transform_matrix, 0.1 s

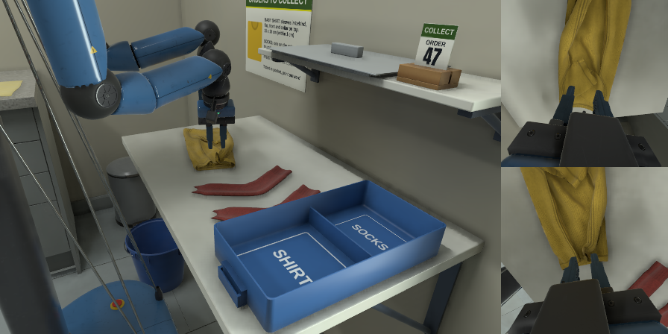R 415 -20 891, 6 20 -98, 95 -32 0, 24. L 467 155 937, 0 1 -100, -94 33 1, 36. Base. Camera 73 -860 1257, 43 79 -44, 88 -47 1
right matrix: 0.315 0.947 0.065 0.415 0.925 -0.321 0.201 -0.020 0.211 -0.003 -0.978 0.891; gripper: 0.024
left matrix: -0.328 -0.945 -0.005 0.467 -0.945 0.328 0.010 0.155 -0.008 0.008 -1.000 0.937; gripper: 0.036
base: 0.000 0.000 0.000

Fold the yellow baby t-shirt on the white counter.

right matrix: 0.319 0.947 0.045 0.420 0.936 -0.322 0.141 -0.014 0.148 -0.003 -0.989 0.880
left matrix: -0.328 -0.945 -0.005 0.467 -0.945 0.328 0.009 0.155 -0.007 0.008 -1.000 0.937
